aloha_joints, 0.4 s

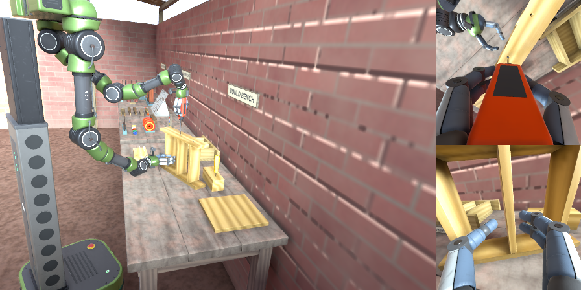R joints -6 -10 66 139 -42 -57, 547 -156 134, 99 -13 1, -13 -99 0, 36, tips 0 -27 145, 12 26 146, -12 26 147. L joints -42 46 72 -36 -97 -126, 603 -166 403, 1 0 -100, 92 39 1, 35, tips 0 26 144, 12 -27 146, -12 -26 146. Torso joints 749. Base. Camera -316 -1448 745, 66 69 -31, 74 -67 8
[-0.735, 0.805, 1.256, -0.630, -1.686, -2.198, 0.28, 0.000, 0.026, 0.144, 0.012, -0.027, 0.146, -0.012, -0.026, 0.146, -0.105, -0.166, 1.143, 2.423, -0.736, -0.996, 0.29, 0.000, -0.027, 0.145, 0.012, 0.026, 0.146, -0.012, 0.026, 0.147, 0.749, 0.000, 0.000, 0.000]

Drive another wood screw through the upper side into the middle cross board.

[-0.734, 0.787, 1.244, -0.620, -1.659, -2.193, 0.16, 0.000, -0.006, 0.130, 0.012, 0.000, 0.137, -0.012, 0.000, 0.137, -0.103, -0.165, 1.143, 2.419, -0.735, -0.991, 0.29, 0.000, -0.028, 0.145, 0.012, 0.026, 0.146, -0.012, 0.026, 0.147, 0.748, 0.000, 0.000, 0.000]
